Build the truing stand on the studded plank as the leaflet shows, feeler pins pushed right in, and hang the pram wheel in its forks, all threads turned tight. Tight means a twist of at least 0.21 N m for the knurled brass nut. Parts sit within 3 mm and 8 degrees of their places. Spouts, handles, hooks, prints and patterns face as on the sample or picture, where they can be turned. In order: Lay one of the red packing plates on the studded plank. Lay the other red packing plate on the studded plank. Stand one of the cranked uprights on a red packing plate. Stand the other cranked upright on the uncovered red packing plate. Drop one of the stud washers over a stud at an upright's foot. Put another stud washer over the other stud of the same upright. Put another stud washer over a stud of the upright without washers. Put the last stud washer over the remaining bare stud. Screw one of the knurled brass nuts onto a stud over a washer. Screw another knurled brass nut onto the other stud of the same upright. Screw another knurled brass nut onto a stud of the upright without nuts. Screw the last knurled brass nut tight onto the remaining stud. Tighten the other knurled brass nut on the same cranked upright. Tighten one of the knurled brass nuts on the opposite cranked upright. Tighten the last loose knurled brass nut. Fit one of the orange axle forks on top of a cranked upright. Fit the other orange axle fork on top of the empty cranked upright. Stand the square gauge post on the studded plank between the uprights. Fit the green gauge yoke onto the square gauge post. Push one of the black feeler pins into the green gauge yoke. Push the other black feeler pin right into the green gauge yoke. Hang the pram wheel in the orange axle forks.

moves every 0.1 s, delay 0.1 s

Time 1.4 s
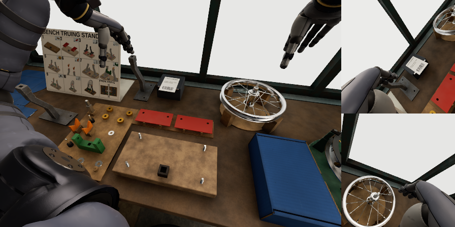C545 R578543347500600500556500583096t515488623i521606624m504606625r487607622l472604602e601528263 L458554368500600500444500417096t515512623i521394624m504394625r487393622l472396602e393557317 E534545

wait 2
Ri501500500r500489501l500498501
Ri502500500m501500500r500458494l502476507
Ri502500500m502500500r502437467l506446496
Rm502500500r503450448l507440468
Rl505463455
Rl501489465
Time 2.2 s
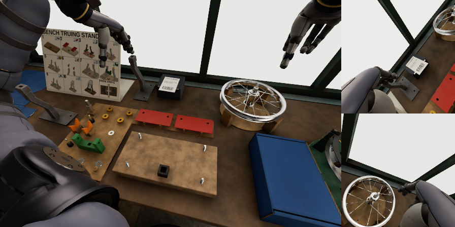C545 R578543347500600500556500583096t515488623i523605624m506606625r489542590l477549597e601528263 L458554368500600500444500417096t515512623i521394624m504394625r487393622l472396602e393557317 E534545

Rl500500486
Rt500501500i500498501m500499500r500501495l500501494
R494506500500499500500t500505501i500492501m500495500 L494500497501499500500
R485515501500498500500 L484500492502496499500
R474526502500497500500t500507501m500495500 L473503487503493498500e511542503
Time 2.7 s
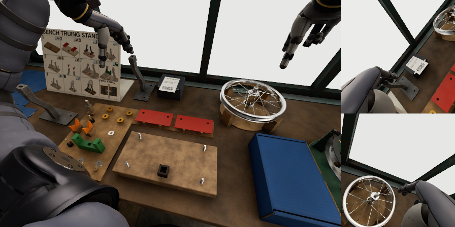C545 R577544347500600500556500583096t515490623i523602625m506605625r490540567l478539560e601529263 L457554368500600501444500417096t515512623i521394624m504394625r487393622l472396602e393559317 E534545

R465534503500495500500i501499500m500495500 L464506484505488498500e506543494
R462538502500493500500t500504501i500499500m500499500 L459511481506485498500e502543485
R462538501501492500500t500509501i500495500m500496500r500500498l500500498 L459516480507483498500e498541476
R461538502501492500500t500503500i500499500m500499500r500500499l501500500 L462523481507483498500e496541468
R462539502500492500500t500506500i500498500m500496500r500500498l500500499 L467529483507483498500e495541460
